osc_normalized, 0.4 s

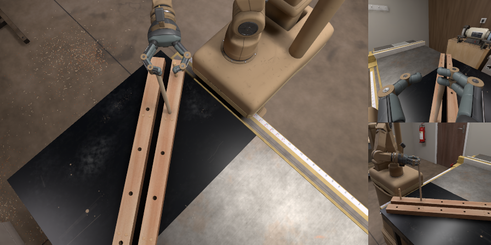R 346 -3 313, 63 76 -17, 77 -63 4, 24, tips 0 -20 108, 10 19 109, -10 19 109. Camera 494 240 815, -18 -25 -95, -72 70 -5

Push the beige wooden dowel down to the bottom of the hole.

[-0.026, -0.042, 0.164, 0.000, 0.000, 0.000, 0.50, 0.000, 0.000, 0.000, 0.000, 0.009, 0.000, 0.000, 0.007, -0.002]
